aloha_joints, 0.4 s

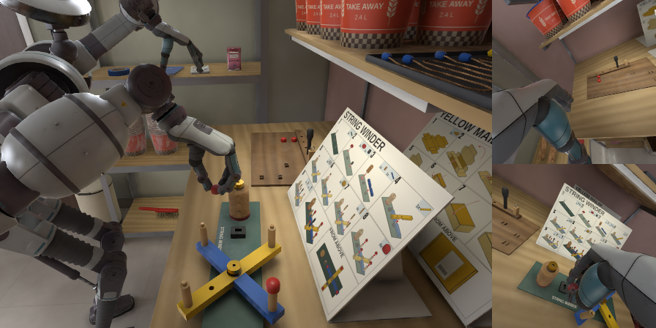R joints -29 64 79 137 65 -88 49, 435 -571 1047, 1 0 -100, 86 -52 0, 12, tips 21 40 153, 34 69 154, 9 74 154. L joints 147 38 -81 135 86 -97 96, 508 15 1203, 0 0 -100, -100 0 0, 119, tips 21 14 152, 30 -130 154, 6 -130 154. Torso joints 401. Camera 270 -1134 1406, 35 81 -47, 91 -41 -2
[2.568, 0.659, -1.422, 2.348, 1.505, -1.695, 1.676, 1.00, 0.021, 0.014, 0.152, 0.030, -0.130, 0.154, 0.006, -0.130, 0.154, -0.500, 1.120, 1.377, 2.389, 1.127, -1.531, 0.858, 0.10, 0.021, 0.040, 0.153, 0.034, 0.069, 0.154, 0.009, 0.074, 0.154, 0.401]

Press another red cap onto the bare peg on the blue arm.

[2.569, 0.659, -1.422, 2.347, 1.505, -1.696, 1.675, 1.00, 0.021, 0.014, 0.152, 0.030, -0.130, 0.154, 0.006, -0.130, 0.154, -0.510, 0.972, 1.424, 2.352, 1.118, -1.518, 0.726, 0.00, 0.022, 0.054, 0.148, 0.032, 0.063, 0.152, 0.008, 0.065, 0.150, 0.401]
